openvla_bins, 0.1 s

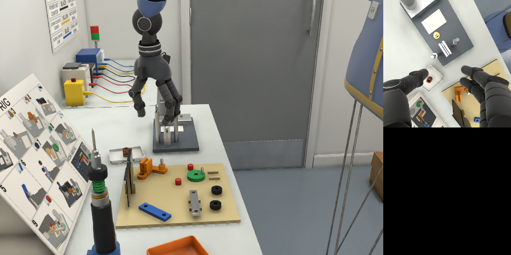R -101 -38 1137, 5 89 45, 84 20 -50, 74, tips 0 -55 177, 15 41 178, -15 41 178. Camera 520, -1 -93 -38

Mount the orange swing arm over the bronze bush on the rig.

127 129 120 128 92 113 98 128 132 128 128 131 128 128 131 128
